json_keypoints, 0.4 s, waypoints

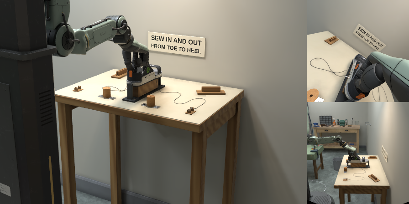R 535 51 903, 10 0 -100, 100 -2 10, 0, tips 19 42 149, 23 59 149, 8 53 87, -14 48 77. Base. Camera -889 -977 1380, 79 52 -33, 55 -83 1
{"arm": {"points": [523.5, 50.2, 1022.3, 525.1, 50.8, 901.9, 545.0, 50.4, 903.9], "thumb": [18.8, 42.3, 149.0], "index": [23.0, 58.6, 149.2], "middle": [7.7, 52.7, 86.6], "ring": [-13.5, 48.3, 77.0]}, "base": [0.0, 0.0, 0.000]}

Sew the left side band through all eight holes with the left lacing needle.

{"arm": {"points": [523.1, 50.1, 1022.2, 522.2, 50.7, 901.6, 547.0, 50.3, 904.0], "thumb": [19.6, 37.1, 148.8], "index": [21.1, 73.3, 151.4], "middle": [7.7, 52.7, 88.1], "ring": [-13.5, 48.3, 77.8]}}
